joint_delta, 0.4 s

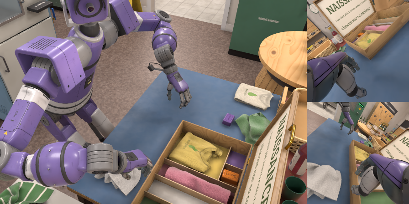R joints 35 68 -5 116 97 -71 -39, 409 -268 925, -1 5 -100, 43 90 4, 34, tips 15 24 124, 21 73 125, 4 74 125, -13 73 122. L joints 56 71 -52 144 35 -65 55, 374 171 878, -2 -5 -100, -95 31 0, 57, tips 15 -11 125, 21 -82 125, 4 -83 126, -12 -83 122. Torso joints 418. Base. Camera 696 -706 1699, -33 67 -66, 89 45 0

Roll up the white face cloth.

R319492588503522560408490t500504500i500496500m500496500r500498500 L500499500500500498500501t500500500i500500500r500500500 B500500500
